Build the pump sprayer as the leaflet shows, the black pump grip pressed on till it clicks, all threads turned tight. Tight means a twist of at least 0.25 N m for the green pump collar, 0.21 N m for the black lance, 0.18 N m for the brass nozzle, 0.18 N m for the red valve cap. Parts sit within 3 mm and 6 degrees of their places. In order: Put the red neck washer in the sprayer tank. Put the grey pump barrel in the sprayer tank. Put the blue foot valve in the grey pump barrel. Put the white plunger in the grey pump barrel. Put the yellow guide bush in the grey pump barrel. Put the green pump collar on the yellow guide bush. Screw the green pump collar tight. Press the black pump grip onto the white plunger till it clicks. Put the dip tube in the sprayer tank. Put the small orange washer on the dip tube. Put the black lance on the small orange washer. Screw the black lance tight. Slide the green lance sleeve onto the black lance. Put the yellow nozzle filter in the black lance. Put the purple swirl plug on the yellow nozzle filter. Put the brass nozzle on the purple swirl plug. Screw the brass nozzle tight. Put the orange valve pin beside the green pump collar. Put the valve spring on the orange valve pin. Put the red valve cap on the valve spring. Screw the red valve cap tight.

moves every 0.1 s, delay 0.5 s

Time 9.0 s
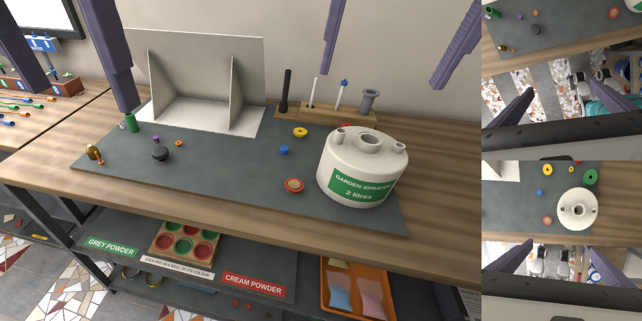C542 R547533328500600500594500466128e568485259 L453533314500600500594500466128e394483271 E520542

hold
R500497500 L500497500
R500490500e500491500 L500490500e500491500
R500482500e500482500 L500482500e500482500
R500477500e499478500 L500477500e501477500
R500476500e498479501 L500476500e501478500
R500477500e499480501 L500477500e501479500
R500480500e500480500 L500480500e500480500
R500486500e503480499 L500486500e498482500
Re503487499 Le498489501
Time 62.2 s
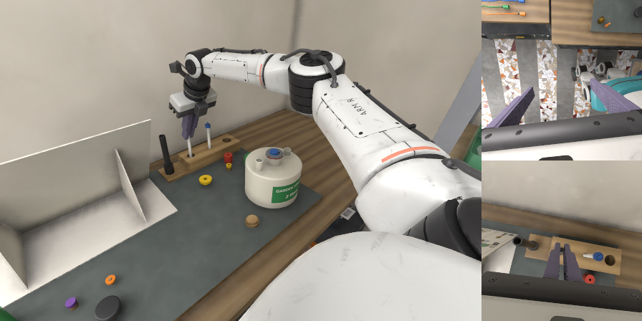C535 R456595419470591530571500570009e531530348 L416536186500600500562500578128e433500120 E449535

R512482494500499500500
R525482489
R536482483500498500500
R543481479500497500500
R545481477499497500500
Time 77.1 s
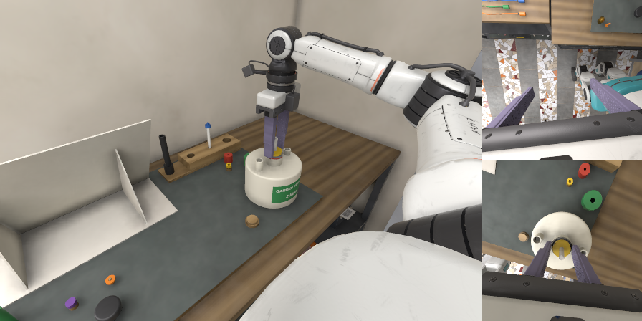C535 R523588385500600500561500579047e580535338 L416536186500600500562500578128e433500120 E449535

R496478509500500501500
R492491519501500501500
R488510532502500502500
R486525540502500502500
R485533542502500502500
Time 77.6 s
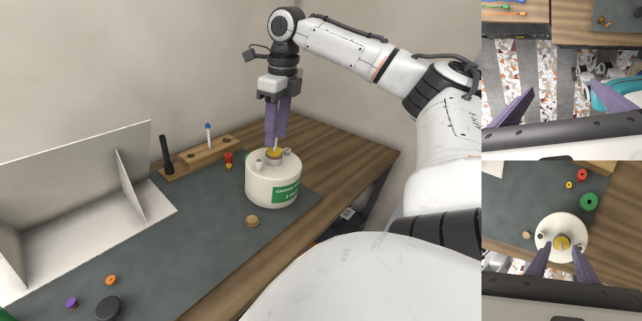C535 R523577385500600500561500579047e578531339 L415536186500600500562500578128e433500120 E449535

R485538540502500502526e470499509
R487541537503500502500e470503509
R489543532503500502500e471510509
R491546526502500502500e472515508
R493541520502500502500
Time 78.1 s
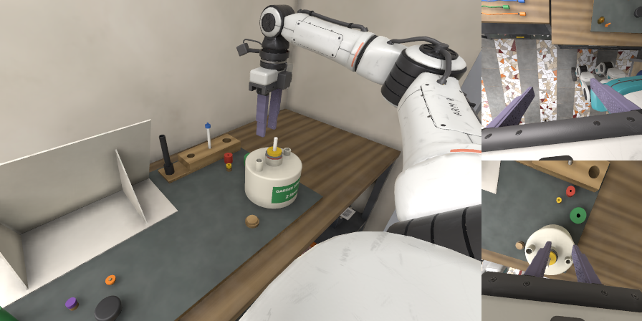C535 R517581400497600502561501579047e570527342 L416536186500600500562500578128e433500120 E449535

R495532514
R497520508
R498508504
hold
hold
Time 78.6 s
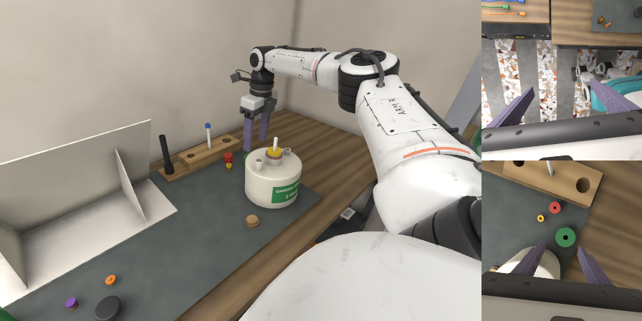C535 R511603416494600504561501579073e552530348 L416536186500600500562500578128e433500120 E449535

hold
R501508500
R500516501501501500500
R500519500
R500517500
R500513500
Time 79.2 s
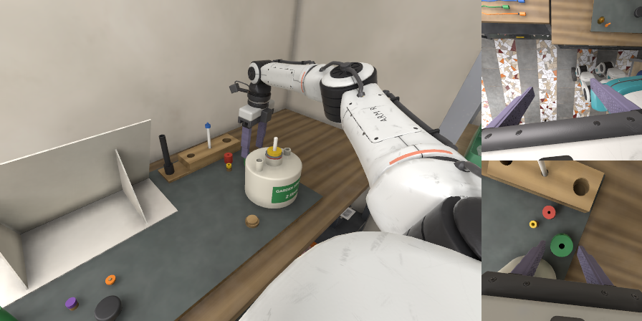C535 R510610420493600505561500579073e547534349 L416536186500600500562500578128e433500120 E449535

R500509500
R500505500
R500502500500500500460
R500500500500500500460
R500500500500500500460
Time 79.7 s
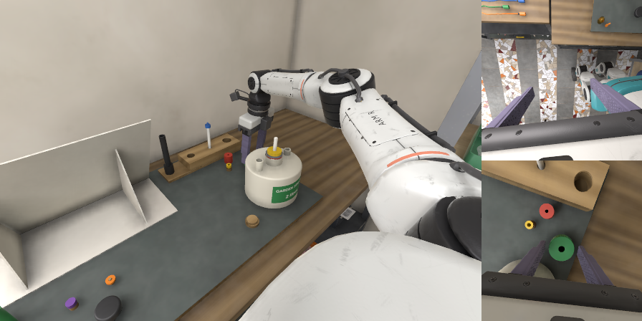C535 R510617420493600506562500578073e547537349 L416536186500600500562500578128e433500120 E449535

hold
R501500500500500500460
R500500500500500500490
R500498500500500500490
R500490500500500500490
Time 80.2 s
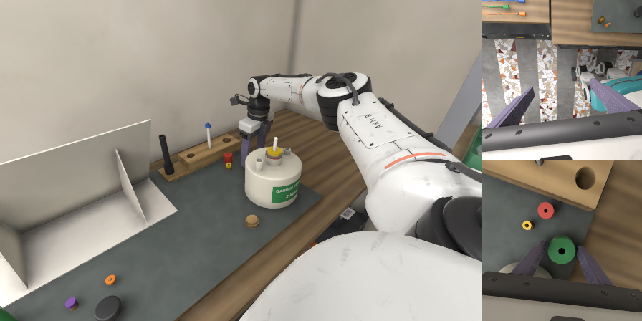C535 R510620420493600506562500578073e546539349 L416536186500600500562500578128e433500120 E449535

R500481499500499500500
R501470495500495500500
R502461491499489500500e514481496
R503453486499484500500e517477495
R504449482499481500500
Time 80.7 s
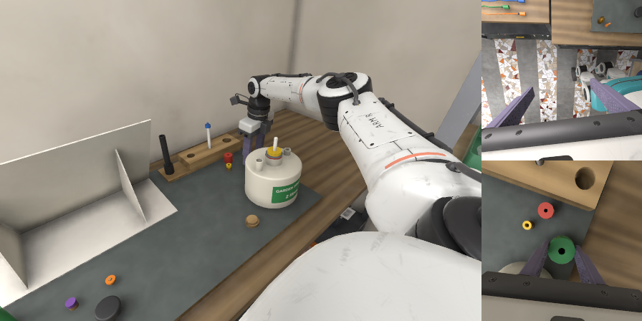C535 R510618420493600506562500579057e547538349 L416536186500600500562500578128e433500120 E449535

R506451478500476500500
R506455474500470500500
R507462471499468499500
R507468470499467499500
R507472470499466500500
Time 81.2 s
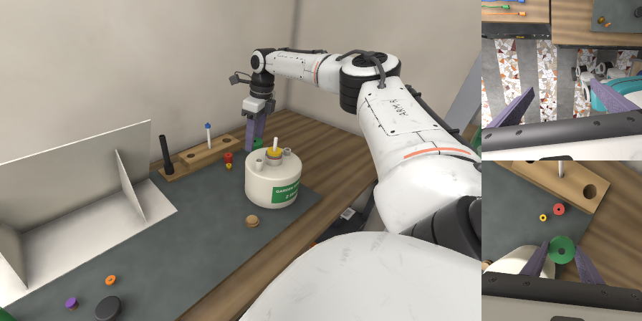C535 R511596414492600504543500590057e556528347 L416536186500600500562500578128e433500120 E449535

R507474471499466500500
R507479471499467499500e513498494
R507485471499468499500
R507492472499469500500
R507497474499471500500
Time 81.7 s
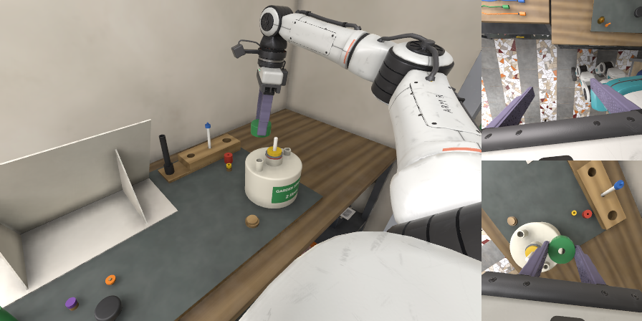C535 R514578400491600500491499600057e566526344 L416536186500600500562500578128e433500120 E449535

R505500480499477500500
R503500487499484500500
R502500493499492500500
hold
R500500500500500500500
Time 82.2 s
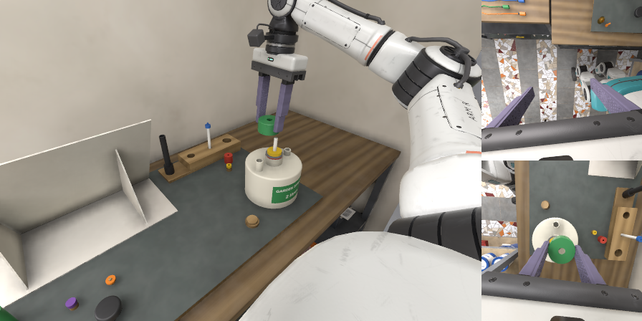C535 R518569385493600495435499576057e574527341 L416536186500600500562500578128e433500120 E449535

hold
R500500501
R504501506
R509503512
R508506511
R505509506
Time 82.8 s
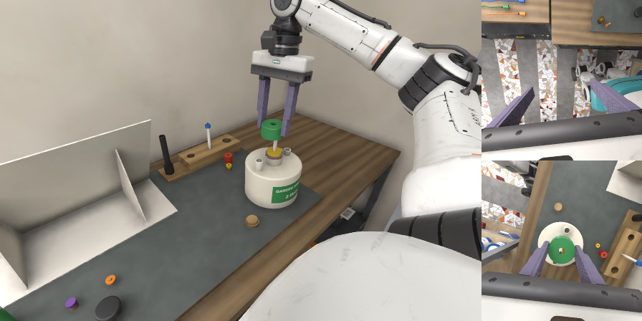C535 R520569380494600493421500562057e577529340 L416536186500600500562500578128e433500120 E449535

R502510502
R500511500
R500513500
R500514500
R500512500
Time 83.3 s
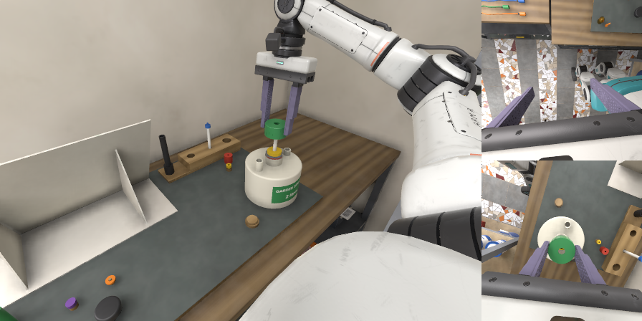C535 R522571384494600492421500562057e577530340 L416536186500600500562500578128e433500120 E449535

R500509500
R500507500
R500507500
R500511500
R500514500
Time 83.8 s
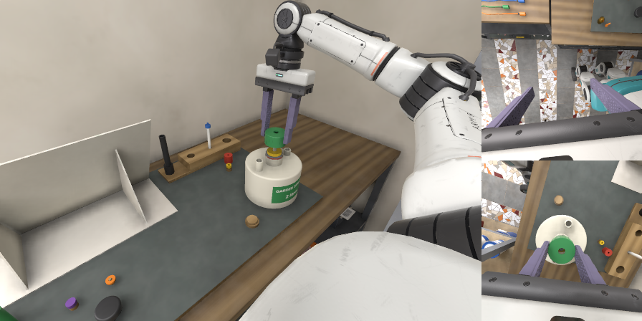C535 R523578384494600493421500562057e578532339 L416536186500600500562500578128e433500120 E449535

R500513500
R500511500
R500509500
R500508500
R500506500
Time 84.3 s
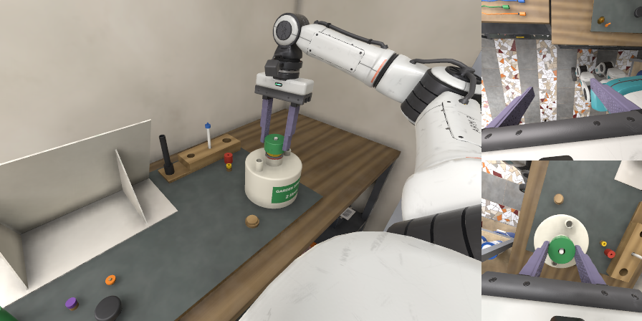C535 R523584384494600493421500562057e580534339 L416536186500600500562500578128e433500120 E449535

R500503500
R500502500
hold
hold
R500501500
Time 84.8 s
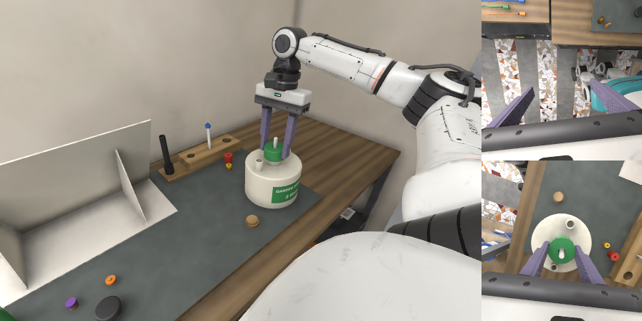C535 R523588384494600493421500562057e580535338 L416536186500600500562500578128e433500120 E449535

R500500500500500500510
R500500500500500500509
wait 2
R500500500500497499500
R500500501502483499500
R500499501503468499500
R500499500504460499500
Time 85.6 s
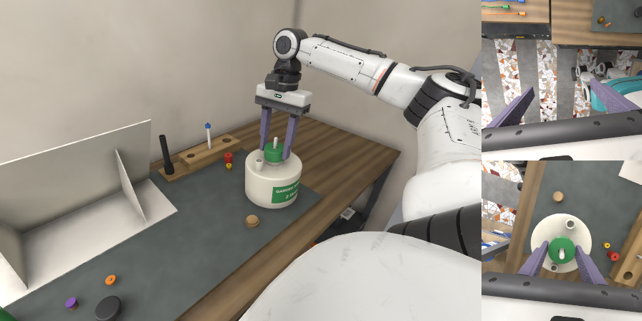C535 R523589384494600493421499562067e581536338 L416536186500600500562500578128e433500120 E449535

R500500500504459499500
R500501500504459499500e501498498
R500501500504459500500
R500499500502459501500
R501500500500460500500
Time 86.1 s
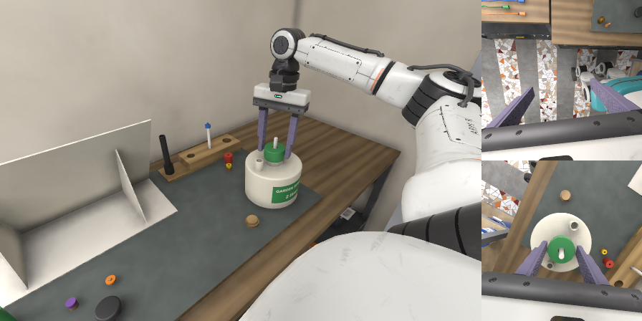C535 R523589384497600494409499540066e580535339 L416536186500600500562500578128e433500120 E449535

R500500500500469500500
R499500500500480500460
R500500500500490500460
R500500500500497500460
hold
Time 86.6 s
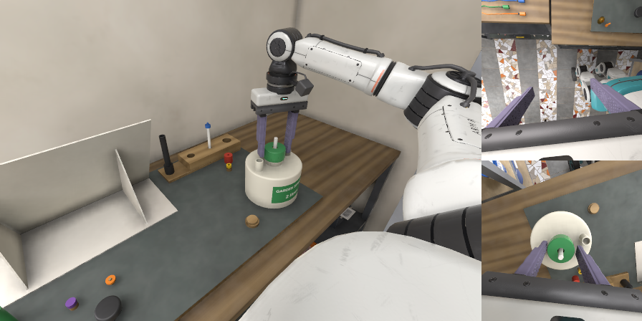C535 R523588384500600500406500465066e581535338 L416536186500600500562500578128e433500120 E449535

R499501499500500500460
R499500499500500500490
R499500499500500500490
R499500499500500500490
hold
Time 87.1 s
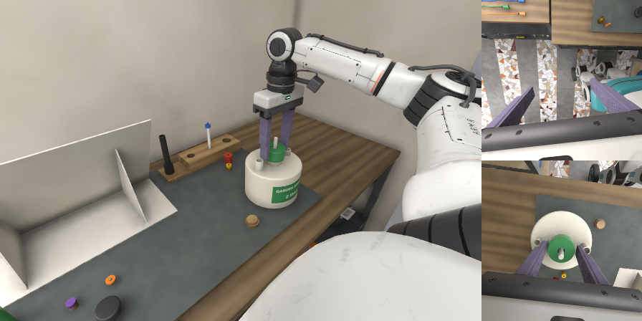C535 R523588384500600500424500435057e581535338 L416536186500600500562500578128e433500120 E449535

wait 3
R500502500500508500500
R500503500500519500500
R499503500500534500500
R499503499500547500500
R499503499500553500500
R499503499500555500500
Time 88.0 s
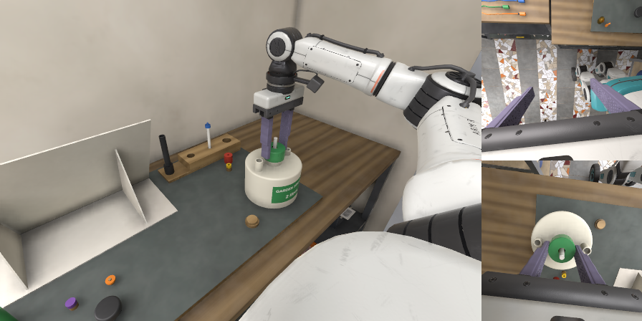C535 R523588384500600500423500436056e581535338 L416536186500600500562500578128e433500120 E449535

R499503499500555500500e501498499
R499503499500555500500
R499503499500555500500
R499503499500555500500
R499503499500554500500
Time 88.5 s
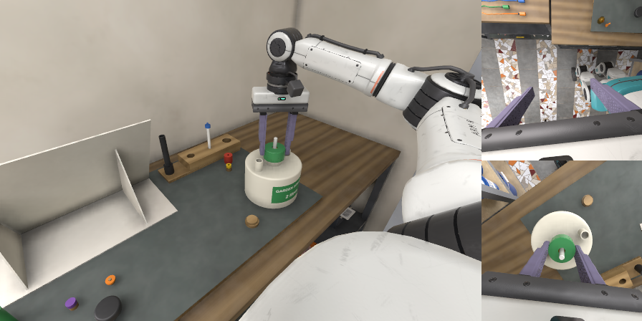C535 R523589384500600500400500506056e580536338 L415536186500600500562500578128e433500120 E449535

R499503499500554501500
R499503500500555501500
R499503500500555500500
R499502500500555500500
R499502500500555500500e501497499 Le500501500
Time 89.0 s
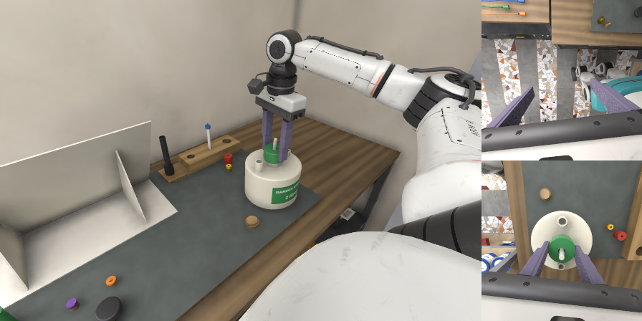C535 R523589384500600501453500588056e581536338 L415537186500600500562500578128e433501120 E449535

R499502500500555500500
R499502500500555500500
R499502500501555500500
R499502500501555500500
R499502500500554500500
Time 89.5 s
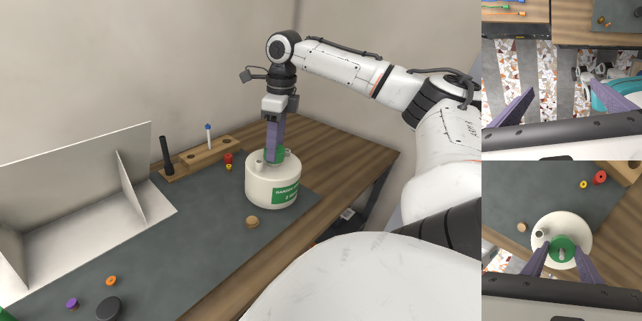C535 R523590384501600500549500587056e580537339 L415537186500600500562500578128e433501120 E449535

R499502500500554500500
R499502500500555500500
R499502500500555500500
R499502500500555500500
R499502500500555500500e501497499 Le500501500
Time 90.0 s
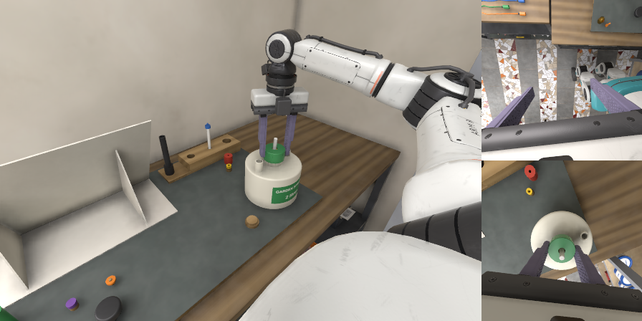C535 R523589384500600500600500504056e580536338 L415537186500600500562500578128e433501120 E449535

R499502500500554500500
R500502500500554500500
R500502500500555500500
R500501500500551500500
R499501500500532500500
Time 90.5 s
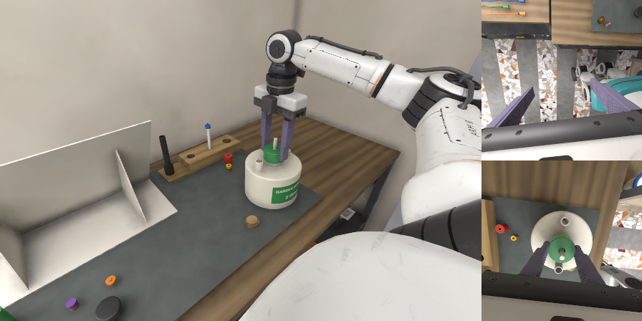C535 R523589384500600500556500417056e580536339 L415537186500600500562500578128e433501120 E449535

R499501499500512500500
hold
hold
R500501499500500500510
R500501499500500500508
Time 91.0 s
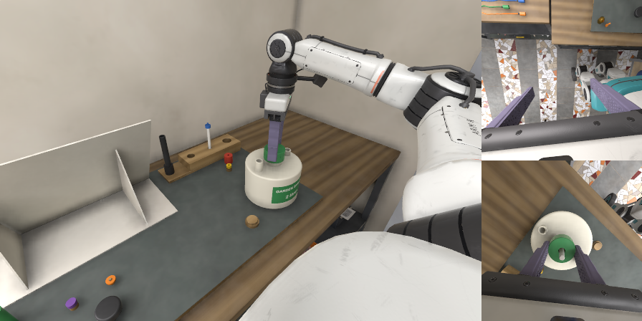C535 R523589384500600500463500407056e581536338 L416536186500600500562500578128e433500120 E449535

hold
R500501500
R500500501500496500500
R500500501500476500500
R500500500500456500500
R500500500500446500500
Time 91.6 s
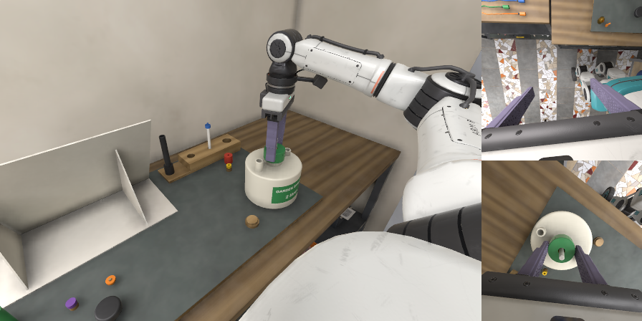C535 R523589384500600500461500408067e581536338 L416536186500600500562500578128e433500120 E449535

R500500500500444500500
R500500500500444500500e499497499
R500500500500445500500
R499499500500445500500
R500501500500444499500
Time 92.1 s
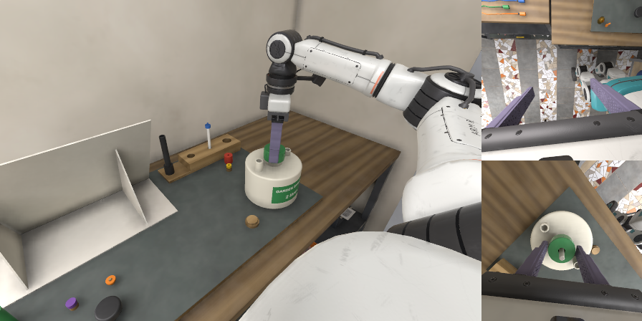C535 R523589384500600500494500400064e581536338 L416536186500600500562500578128e433500120 E449535

R500500500500444500500
R500500500500445500500
R501500500500445500500
R500500500500444500500
R500500500500444500500
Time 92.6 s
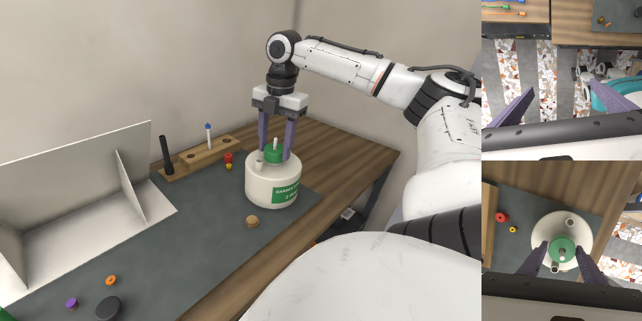C535 R523590384500600500583500445064e581535338 L415537186500600500562500578128e433501120 E449535

R500500500500444500500e500497499 Le500501500
R500500500500445500500
R500499501500445500500
R501501500500444499500
R500500500501444500500
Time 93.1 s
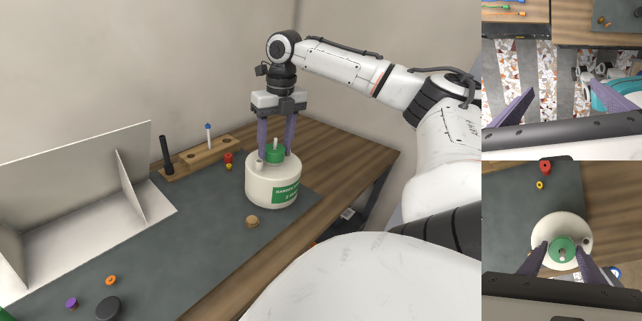C535 R523590384500600500590500545064e581536338 L416537186500600500562500578128e433501120 E449535

R500500500500445500500
R500500500500445500500
R500500500500444500500
R500500500500444500500
R500500500500445500500e499497499
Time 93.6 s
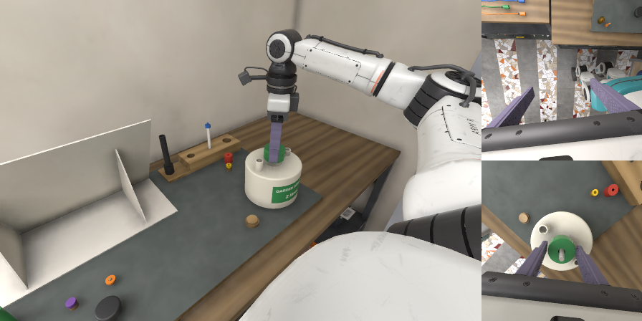C535 R523589384500600500506500600064e581535338 L416536186500600500562500578128e433500120 E449535

R500500500500445500500
R499500500500444500500
R500501500500446500500
R500499500500459500500
R500499500500475500500
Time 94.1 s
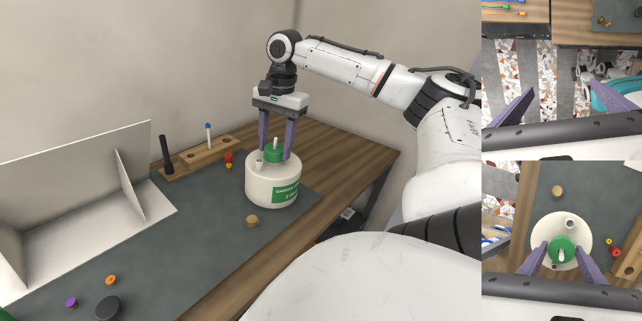C535 R523589384500600500417500556064e581536338 L416536186500600500562500578128e433500120 E449535

R500499500500488500500
R500500500
hold
R500500500500500500460
R500500500500500500460
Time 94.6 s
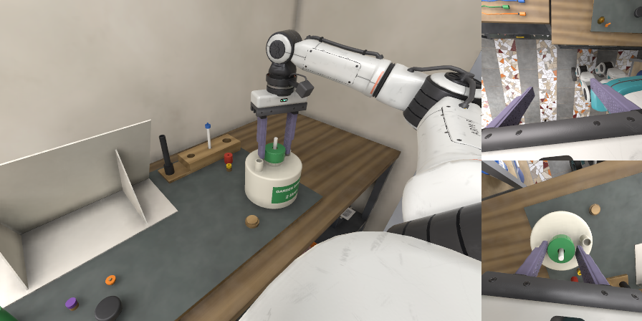C535 R523589384500600500407500464064e581536338 L416536186500600500562500578128e433501120 E449535

R500500500500500500460
R500500500500500500460
R499500499500502500490
R499502499500508500490
R499503500500518501490
R499503500500534501500
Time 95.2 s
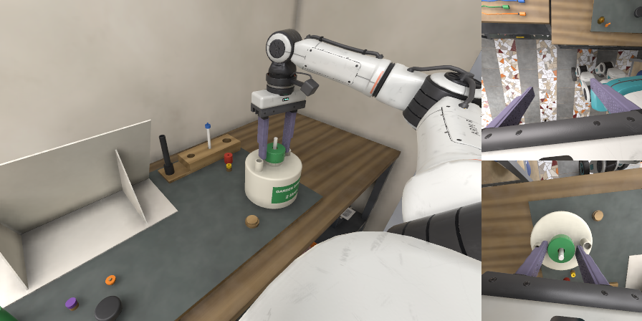C535 R523589384500600500411500454059e581536338 L416536186500600500562500578128e433501120 E449535

R499503500500548500500
R499503500500555500500
R499503500500556500500
R499503500500556500500e501498498
R499503500501556500500
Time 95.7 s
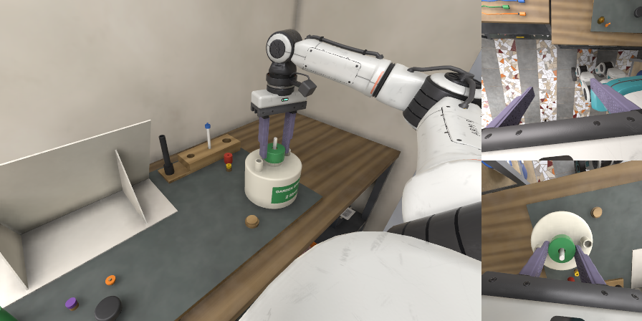C535 R523589384500600500406500466057e580536338 L415536186500600500562500578128e433501120 E449535

R499503500501556500500
R499503500500557500500
R499503500500557500500
R499503500501556500500
R499503500500556500500
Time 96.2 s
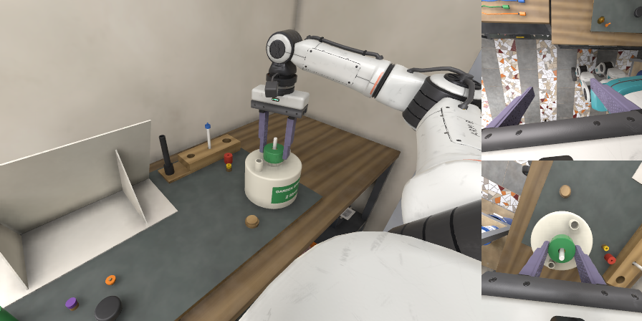C535 R523590384500600500419500559057e581536338 L416537186500600500562500578128e433501120 E449535

R499503500500556500500
R499502500501556500500e501497499 Le500501500
R499502500500557500500
R499502500500557500500
R499502500501556500500
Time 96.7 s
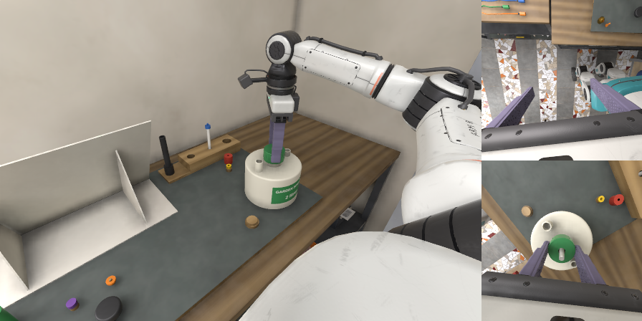C535 R523590384500600500510500599057e580536338 L415537186500600500562500578128e432501120 E449535

R499502500500556500500
R499502500500556500500
R499502500500556500500
R499502500500556500500
R499502500500556500500
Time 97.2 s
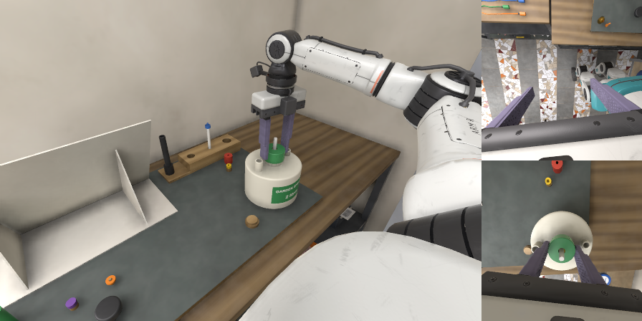C535 R523590384500600500591500541057e580535338 L416537186500600500562500578128e432501120 E449535

R499502500500556500500
R499502500500556500500e500498499
R499502500500556500500
R499502500500556500500
R499502500500553500500
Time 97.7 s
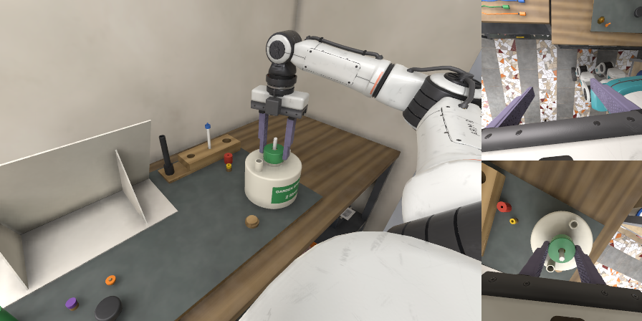C535 R523590384500600500581500442057e580536338 L415537186500600500562500578128e432501120 E449535

R499502500500533500500
R499502500500512500500
hold
hold
R499501500500500500510
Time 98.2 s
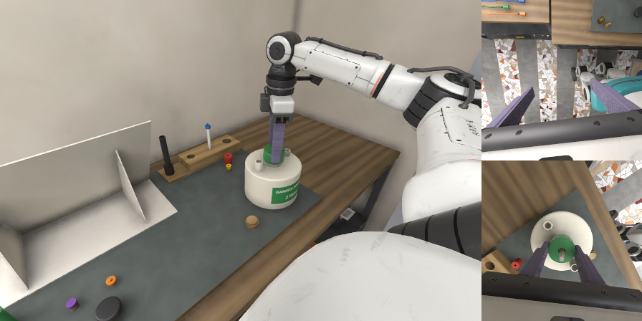C535 R523590384500600500490500400057e581536338 L415537186500600500562500578128e432501120 E449535

R499501500500500500507
hold
hold
R500501500
hold
R501500500500496500500
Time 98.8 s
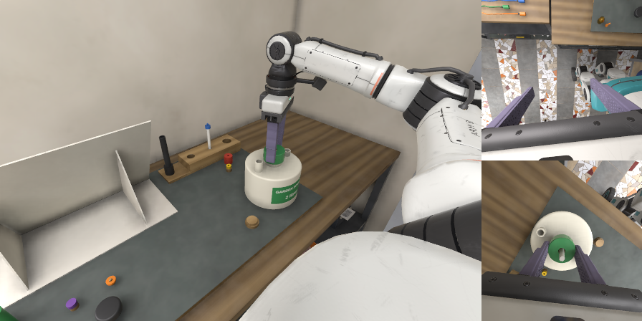C535 R523590384500600500462500408057e581536338 L415537186500600500562500578128e432501120 E449535

R500500500500477500500
R500500500500456500500
R500500500500446500500
R500500500500445500500
R500500500500445500500
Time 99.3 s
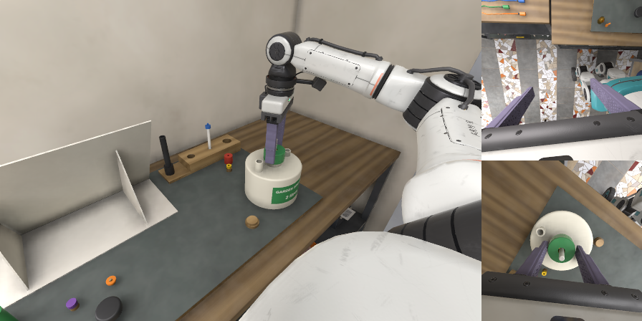C535 R523590384500600500462500407064e581536338 L416537186500600500562500578128e432501120 E449535

R500501500500444499500
R500500500500444500500
R500500500500445500500
R500500500500445500500
R500500500500444499500
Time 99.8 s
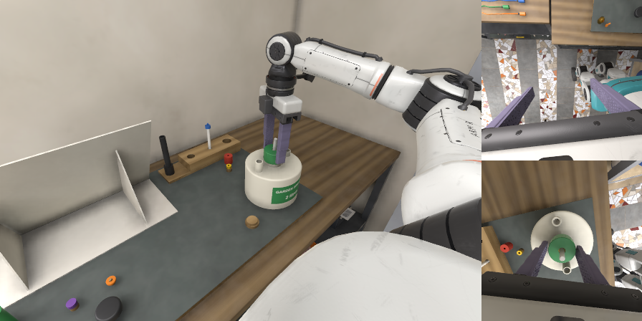C535 R523590384500600500545500411064e581537338 L416537186500600500562500578128e432501120 E449535

R500500500500444499500e499497499
R500500500500445500500
R500500500500445500500
R501501500500444500500
R500500500500444500500
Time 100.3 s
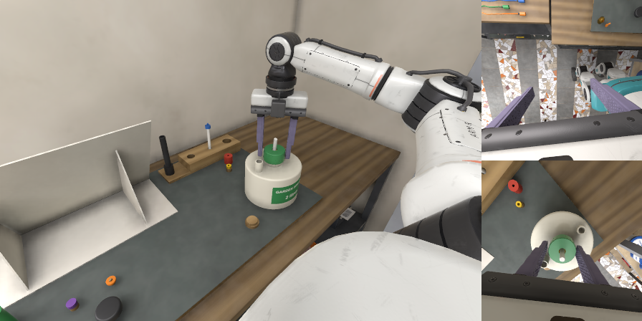C535 R523591384500600500600500494064e581537338 L416537186500600500562500578128e432501120 E449535

R500500500500445499500
R500500500500445499500
R500500500500444500500
R500500500500444500500
R500500500500445500500
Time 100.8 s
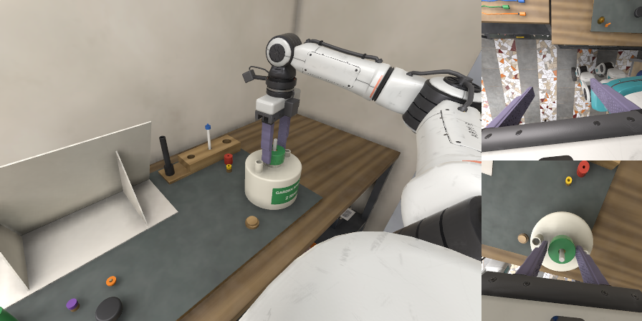C535 R523591384500600501555500583064e581537338 L415537186500600500562500578128e432501120 E449535

R500500500500445500500
R500500500500444500500e500497500 Le500501500
R500500500500444500500
R499499500500445500500
R500501500500445500500
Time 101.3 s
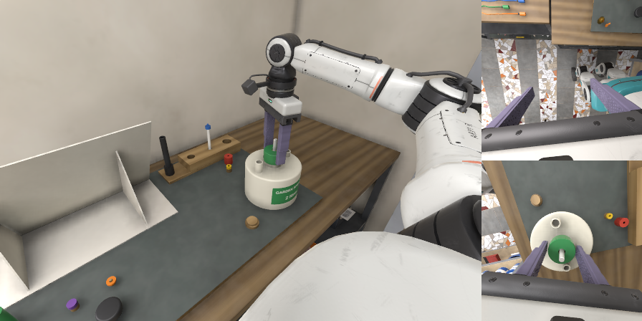C535 R523591384500600501456500590064e581538338 L415537186500600500562500578128e432501120 E449535

R500500500500447500500
R501499500500459500500
R500499500500474500500
R500499500500488500500
R500500500500496500500
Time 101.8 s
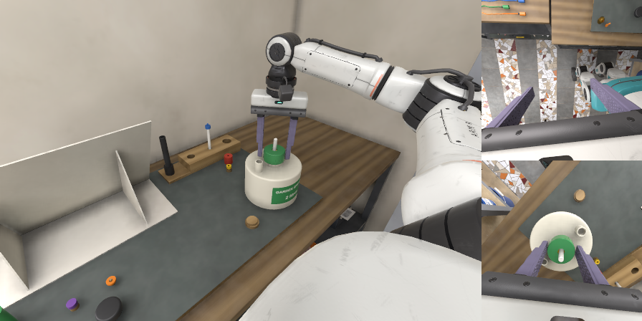C535 R523591384500600500400500497064e581537338 L416537186500600500562500578128e432501120 E449535

hold
R500500500500500500460
R500500500500501500460
R500500500500501500460
R500500500500500500500
